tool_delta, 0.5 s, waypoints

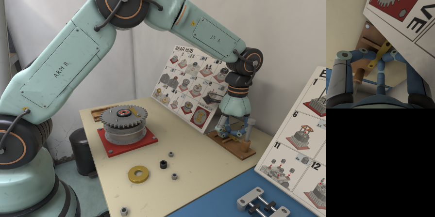R 232 332 501, 1 100 1, 86 -2 51, 11, tips 0 -20 132, 11 7 131, -7 5 131. Base. Camera 345, 0 42 91, 100 -1 0

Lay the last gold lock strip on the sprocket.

R498500485500500500489t500504498i499498499m502497499
